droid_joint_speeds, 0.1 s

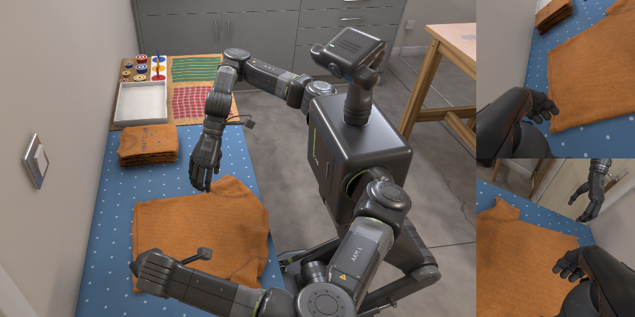R joints 99 50 -85 125 86 -59 15, 399 -75 943, 0 0 -100, 46 89 0, 65, tips 15 7 125, 21 87 126, 4 88 125, -12 88 122, -27 86 110. L joints 105 50 -103 83 123 -57 -48, 552 217 903, 0 0 -100, -33 94 0, 64, tips 15 -9 125, 21 -87 126, 4 -87 125, -13 -88 122, -27 -83 111. Torso joints 223. Base. Camera 455 707 1714, -13 -74 -66, -99 15 2

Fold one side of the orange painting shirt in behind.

[-0.03, -0.54, -0.01, -0.03, -0.22, -0.02, 0.32, 0.40, 0.000, 0.000, 0.000, 0.000, -0.010, 0.000, 0.000, -0.010, 0.000, 0.000, 0.000, 0.000, 0.000, -0.019, 0.004, -0.15, -0.33, 0.13, -0.50, 0.16, -0.30, -0.46, 0.38, 0.000, 0.000, 0.000, 0.000, 0.000, 0.000, 0.000, 0.014, 0.000, 0.000, 0.000, 0.000, 0.000, 0.000, 0.000, 0.000, 0.000, 0.000, 0.00]
